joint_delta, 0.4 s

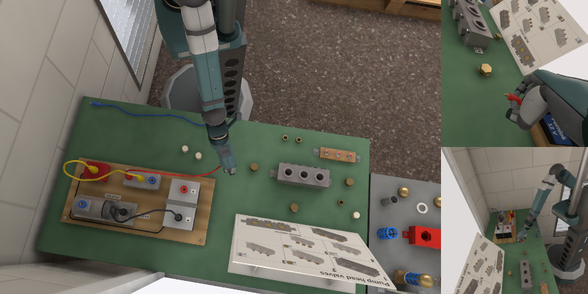R joints -91 45 108 -10 -6, 35 576 41, 6 1 -100, -11 99 1, 0, tips 17 35 105, 19 56 108, 6 45 63. Torso joints 700. Base. Camera 127 849 1174, -7 -29 -96, -97 23 1

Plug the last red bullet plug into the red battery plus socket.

R527489498405360500t504519489i504480486m500500500 B500500500
